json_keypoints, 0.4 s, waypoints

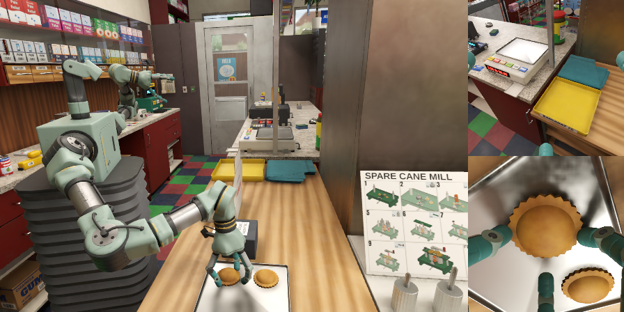R 506 -439 23, 10 -10 -99, 97 24 7, 65, tips 0 -46 146, 36 22 146, -29 17 145. L 308 432 509, 93 23 -30, 34 -84 42, 142, tips 0 82 147, 71 -41 147, -71 -41 147. Base. Camera 431 -1077 582, 13 94 -30, 99 -15 -4
{"right": {"points": [494.5, -427.6, 141.7, 465.3, -449.1, 19.7, 547.3, -429.0, 25.9], "thumb": [0.0, -45.6, 146.3], "index": [35.9, 22.3, 146.1], "middle": [-28.6, 16.5, 144.6]}, "left": {"points": [197.2, 404.6, 545.0, 336.1, 363.9, 543.4, 280.7, 500.1, 475.1], "thumb": [0.0, 82.0, 146.6], "index": [71.1, -41.1, 146.5], "middle": [-71.1, -41.0, 146.5]}, "base": [0.0, 0.0, 0.000]}

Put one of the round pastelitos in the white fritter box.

{"right": {"points": [487.2, -412.6, 206.8, 467.7, -431.9, 85.0, 533.3, -413.9, 90.8], "thumb": [0.0, -37.3, 146.1], "index": [29.5, 14.5, 145.1], "middle": [-28.2, 16.5, 144.5]}, "left": {"points": [196.7, 404.5, 545.2, 335.7, 363.8, 543.8, 280.3, 499.9, 475.3]}, "base": [-0.1, -0.1, 0.000]}
